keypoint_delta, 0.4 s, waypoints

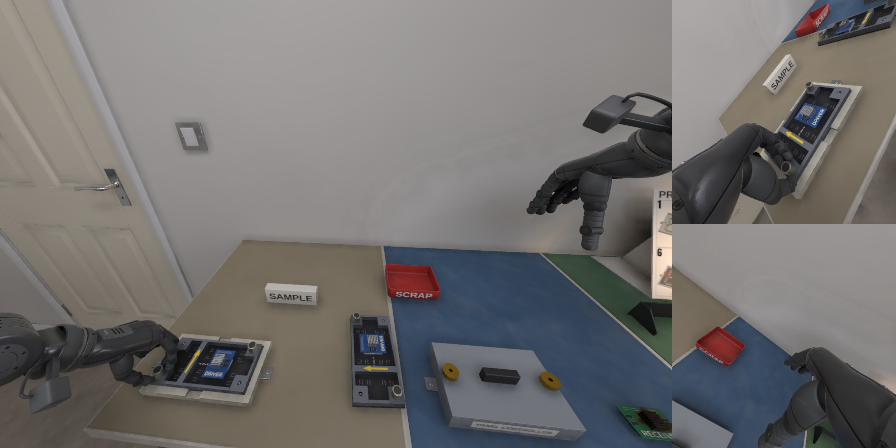R 369 187 334, 0 100 0, 10 0 100, 96, tips 15 -12 123, 21 106 124, 4 106 125, -13 107 122, -28 104 102. L -354 456 252, 0 100 0, -52 0 -85, 20, tips 15 -29 124, 24 -64 125, 6 -64 125, -10 -40 66, -21 -39 59. Base. Camera 498, -1 48 88, 100 1 0

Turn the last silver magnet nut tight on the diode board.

R500500500500500500500500500 L500500501529499489472500508t500500500i500500500m500500500l500500499 B500500500
